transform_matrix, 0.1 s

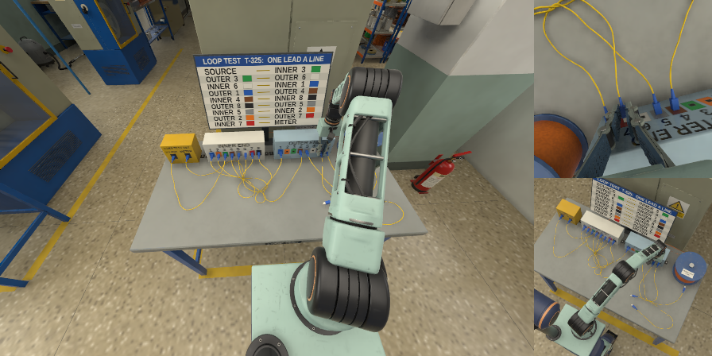R 635 -179 70, 2 0 -100, -1 100 0, 12. Base. Camera -5 131 701, 61 -3 -79, -5 -100 0
matrix: -1.000 -0.007 0.023 0.635 -0.007 1.000 -0.001 -0.179 -0.023 -0.002 -1.000 0.070; gripper: 0.012
base: 0.000 0.000 0.000

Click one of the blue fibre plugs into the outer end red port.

matrix: -1.000 -0.007 0.026 0.641 -0.007 1.000 -0.002 -0.179 -0.026 -0.002 -1.000 0.070; gripper: 0.000
